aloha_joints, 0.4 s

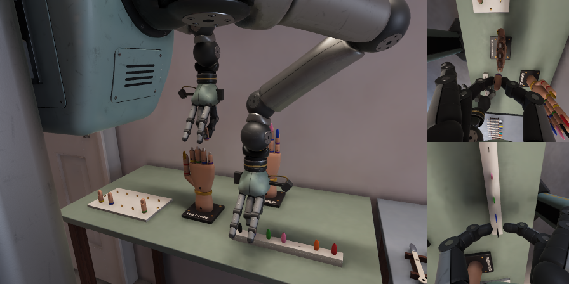R joints 84 39 -125 116 -57 -16 -17, 361 -202 66, -8 0 -100, -100 1 8, 17, tips 0 -18 129, 23 102 129, 0 16 131, -23 102 129. L joints 108 5 -110 99 -69 19 -1, 453 -27 276, -7 2 -100, 99 -8 -7, 6, tips 0 12 143, 23 -84 143, 0 -11 146, -23 -78 145. Torso joints 845. Base. Camera -251 -394 473, 86 43 -27, 43 -90 -5
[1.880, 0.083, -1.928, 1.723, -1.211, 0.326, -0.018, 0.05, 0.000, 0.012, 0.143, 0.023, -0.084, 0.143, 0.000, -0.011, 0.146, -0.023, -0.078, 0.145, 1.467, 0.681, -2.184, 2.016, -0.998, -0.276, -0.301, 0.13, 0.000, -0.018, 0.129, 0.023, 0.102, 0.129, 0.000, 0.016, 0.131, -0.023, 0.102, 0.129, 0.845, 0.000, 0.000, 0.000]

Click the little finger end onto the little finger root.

[1.849, 0.062, -1.944, 1.697, -1.195, 0.298, -0.023, 0.00, 0.000, -0.020, 0.123, 0.023, -0.089, 0.140, 0.000, 0.037, 0.106, -0.023, -0.079, 0.145, 1.468, 0.681, -2.184, 2.018, -0.998, -0.277, -0.299, 0.13, 0.000, -0.018, 0.129, 0.023, 0.102, 0.129, 0.000, 0.017, 0.131, -0.023, 0.103, 0.129, 0.845, 0.000, 0.000, 0.000]
